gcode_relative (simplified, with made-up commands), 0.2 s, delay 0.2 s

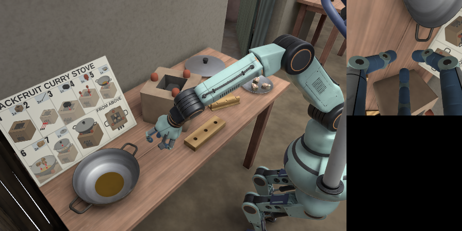R 495 424 172, 48 2 -88, 84 -29 46, 29, tips 0 -23 147, 20 11 146, -19 11 146. Base. Camera 117 963 899, 37 -64 -68, -87 -50 0

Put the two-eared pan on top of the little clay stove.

G91 G1 X-7.2 Y45.6 Z-14.5 A-2.5 B-1.1 C3.9 S29.4
